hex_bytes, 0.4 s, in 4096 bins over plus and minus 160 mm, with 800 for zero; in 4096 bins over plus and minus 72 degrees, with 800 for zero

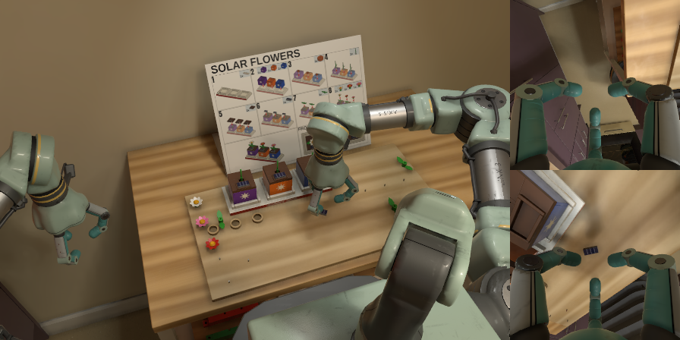R 140 786 638, 4 100 -1, 47 -3 -88, 42, tips 0 -30 133, 25 14 132, -25 15 132. L -365 701 476, 0 100 0, 82 -1 57, 42, tips 0 29 133, 25 -14 133, -25 -14 133. Base. Camera 847, -2 73 69, 100 3 0

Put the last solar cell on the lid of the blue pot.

7D97E18278127F5744B0F80080080083581D8227D8820818800800800800800800B49800800800800800800800800800800800800
